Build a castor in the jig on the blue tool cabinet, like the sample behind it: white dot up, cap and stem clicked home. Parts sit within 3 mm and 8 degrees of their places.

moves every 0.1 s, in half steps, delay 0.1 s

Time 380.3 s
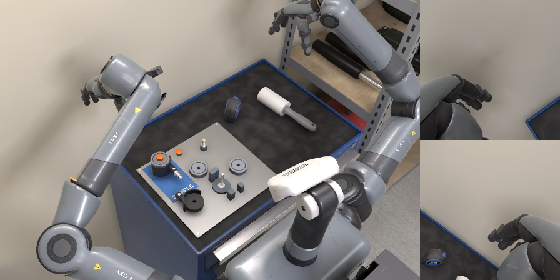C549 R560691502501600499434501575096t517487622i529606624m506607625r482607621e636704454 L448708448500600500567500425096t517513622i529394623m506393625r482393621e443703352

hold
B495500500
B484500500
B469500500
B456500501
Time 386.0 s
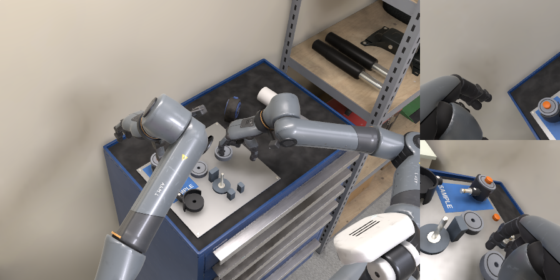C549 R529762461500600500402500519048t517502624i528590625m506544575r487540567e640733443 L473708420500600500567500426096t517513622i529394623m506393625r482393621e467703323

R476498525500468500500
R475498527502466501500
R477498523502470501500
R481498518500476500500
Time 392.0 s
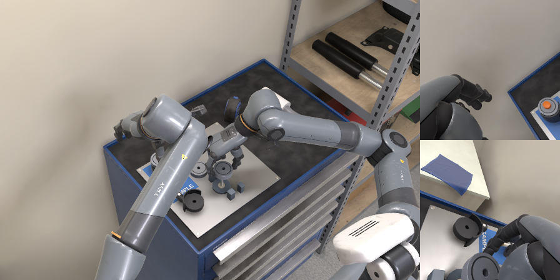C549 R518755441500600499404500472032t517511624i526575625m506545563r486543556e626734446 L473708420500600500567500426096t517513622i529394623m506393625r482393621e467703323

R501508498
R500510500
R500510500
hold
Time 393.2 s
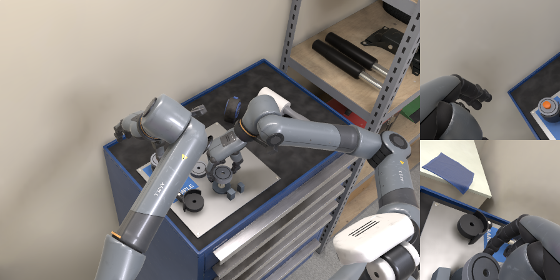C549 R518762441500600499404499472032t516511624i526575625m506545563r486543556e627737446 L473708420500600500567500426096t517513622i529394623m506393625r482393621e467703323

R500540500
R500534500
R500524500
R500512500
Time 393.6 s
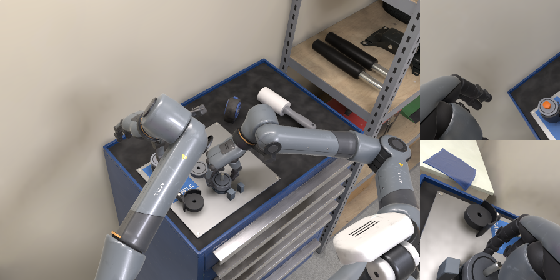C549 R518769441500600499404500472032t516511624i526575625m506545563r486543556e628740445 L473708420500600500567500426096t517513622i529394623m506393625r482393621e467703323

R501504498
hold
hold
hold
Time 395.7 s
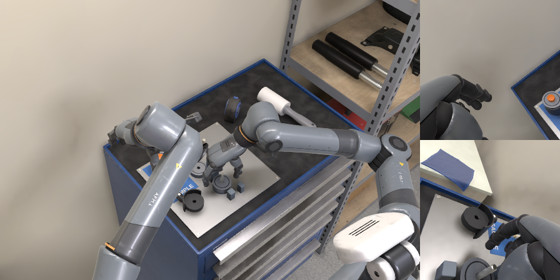C549 R518760440500600500402500479049t517502624i528591625m506544574r487540567e628736446 L468706408500600501567500426096t517513622i529394623m506393625r482393621e465704314

R490476486500544500500 L462488405
R487492484500554500500 L463486404
R485498483500558500500 L466488410
R485498483500560500500 L470490425
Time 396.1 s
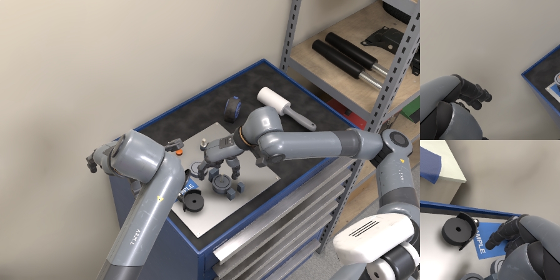C549 R515758437500600500401500514049t517502624i528591625m506544574r487540567e626734446 L461704389500600501567501426096t517513622i529394623m506393625r482393621e464705295

R485500483500562500500 L475492443
R485500483500562500500 L483496460
R485500483500562500500 L489498473
R485498483500562500500 L494498487
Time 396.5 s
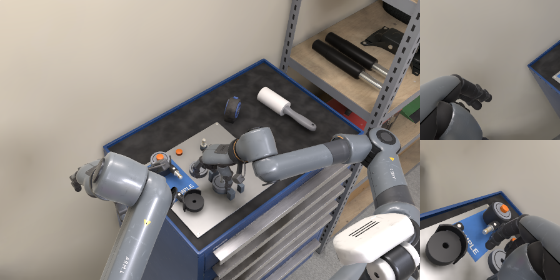C549 R512758434500600500419500558049t517502624i528591625m506544574r487540567e617734447 L457703380500600501567500425096t517513622i529394623m506393625r482393621e466705285

R485498483500562500500
R485500483500560500500
R485500483500560500500e435468493
R486498481500560500500e438440492
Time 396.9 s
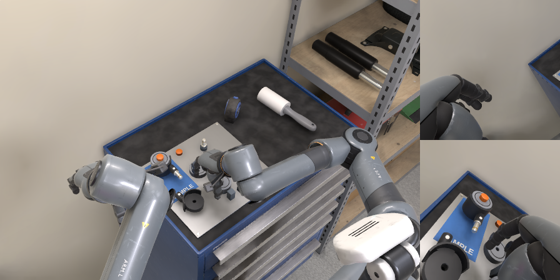C549 R509758430500600500454500589049t517502624i528591625m506544574r487540567e602732446 L457703379500600500567500425096t517513622i529394623m506393625r482393621e466705285

R486496481500562500500e438432485
R483498482500562500500e439428479
R483500482500560500500e439432472
R487498484499556502500e446440469
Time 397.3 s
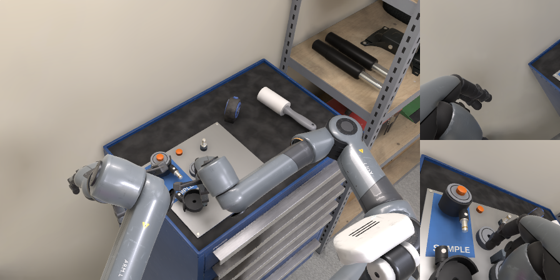C549 R505758425500600500504500600049t517502624i528591625m506544574r487540567e588716441 L457703379500600500567500426096t517513622i529394623m506393625r482393621e466705285

R488498485499552502500e453452469
R491498489500544500500e459462471 Le502494497
R492498490498534499500e469468475
R494498491497524501500e479478481
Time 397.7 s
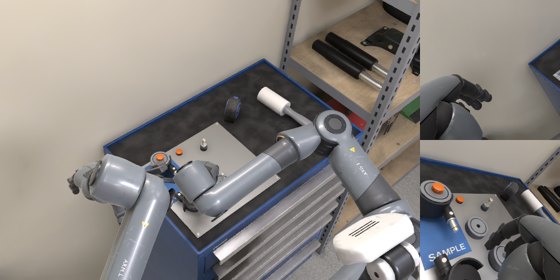C549 R503758423500600500534500594049t517502624i528591625m506544574r487540567e579707435 L457703379500600500567500426096t517513622i529394623m506393625r482393621e466705284

R496500495499516502500e487484487
R498500499500508500500
hold
hold
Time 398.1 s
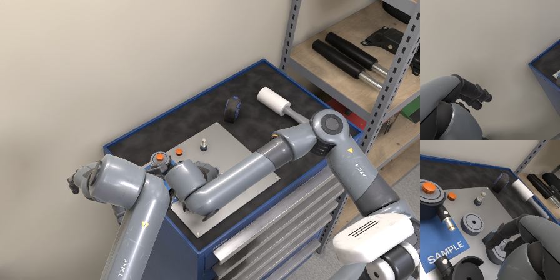C549 R503758423500600500540500592049t517502624i528591625m506544574r487540567e577705433 L457703379500600500567500426096t517513622i529394623m506393625r482393621e466705284

R500510500e500498500
R497520501e499494497
R496528502e497488493
R496534502e496488492
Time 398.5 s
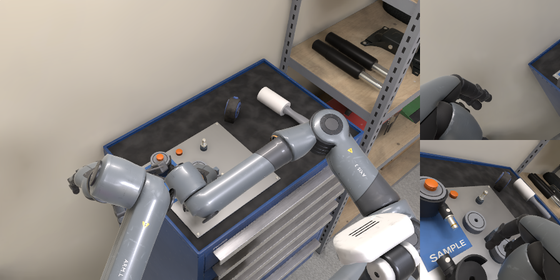C549 R502762423500600500539500592049t517502624i528591625m506544574r487540567e577704432 L457703379500600500567500426096t517513622i529394623m506393625r482393621e466705284

R499534502e494492494
R500530500e496494495
R500520500e498494496
R500512500502500501500e499490494
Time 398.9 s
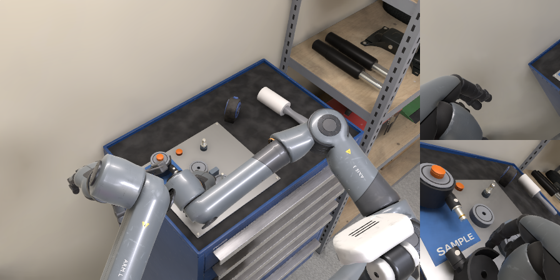C549 R502768423500600500539500592049t517502624i528591625m506544574r487540567e576702431 L457703379500600500567500426096t517513622i529394623m506393625r482393621e466705284

hold
hold
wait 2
Rt500504500i500496500
hold
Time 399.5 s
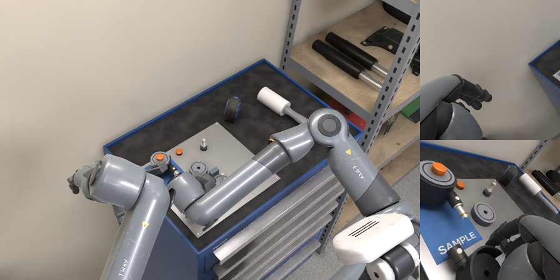C549 R502769423500600500539500592048t517503624i527590625m506544574r487540567e576701431 L457703379500600500567500426096t517513622i529394623m506393625r482393621e466705284

Rt500504500i500496500
Rt500504500i500496500
Ri500495500
Rt500503500i500496500
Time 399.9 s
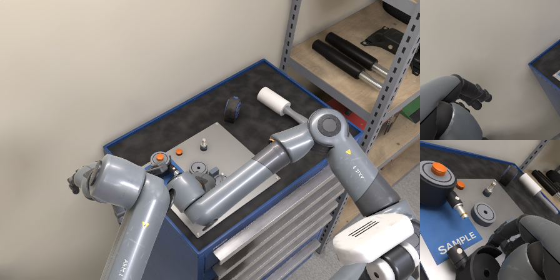C549 R502769423500600500539500592040t517508624i527584625m506544574r487540567e576701431 L457703379500600500567500426096t517513622i529394623m506393625r482393621e466705284

Rt500503500i500495500
Ri500495500
Rt500503500i500495500
Rt500502500
Rt500510500i499490499m500500498r500500498
Rt501518498i499483497m500500497r500500497
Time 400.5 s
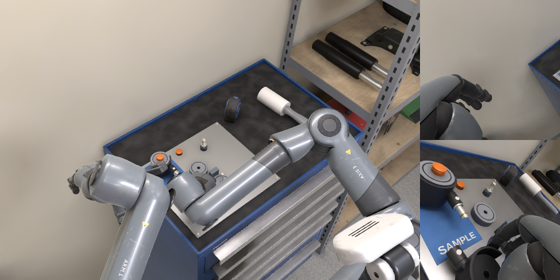C549 R502769423500600500539500592036t517510624i526579625m506544574r487540567e576701431 L457703379500600500567500426096t517513622i529394623m506393625r482393621e466705284

R500496500t501520498i498482497m500500497
R500486500t502521497i498480496m500500497r500500497e503484495
R502470501500496500500t503521497i498479496m500500497r500500497e509472494
R502454501500488500500t504521497m500500497r500500497e516472498
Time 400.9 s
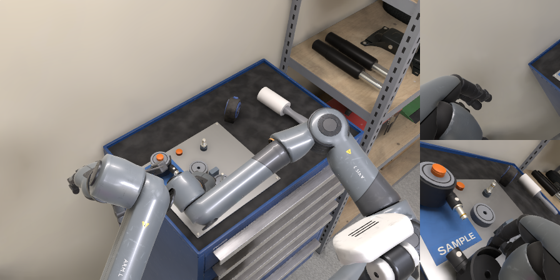C549 R502765423500600500538500592033t515512624i526578625m506544570r487540562e576698430 L457703379500600500567500425096t517513622i529394623m506393625r482393621e466705284

R502458504500476500500m500500497r500500497e526478505
R504474508500462500500
R505486511500450500500m500500497r500501497
R504490512500442500500
